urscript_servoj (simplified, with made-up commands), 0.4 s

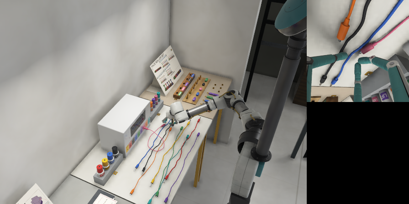R joints 70 60 -96 92 42 -62 49, 676 -501 880, 41 -34 -85, 91 9 41, 18, tips 0 -33 199, 6 3 199, -6 3 200. Torso joints 430. Base. Camera -9 978 2341, 37 -69 -62, -88 -47 0
servoj([1.2175, 1.0542, -1.6699, 1.6070, 0.7410, -1.0855, 0.8590])
rq_move(228)
set_thumb([0.000, -0.033, 0.199])
set_index([0.006, 0.003, 0.199])
set_middle([-0.006, 0.003, 0.200])
set_torso([0.430])
set_base([0.000, 0.000, 0.0000])

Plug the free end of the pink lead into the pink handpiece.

servoj([1.1965, 1.0899, -1.6809, 1.6847, 0.6989, -1.0993, 0.9151])
rq_move(229)
set_thumb([0.000, -0.032, 0.199])
set_middle([-0.005, 0.003, 0.199])
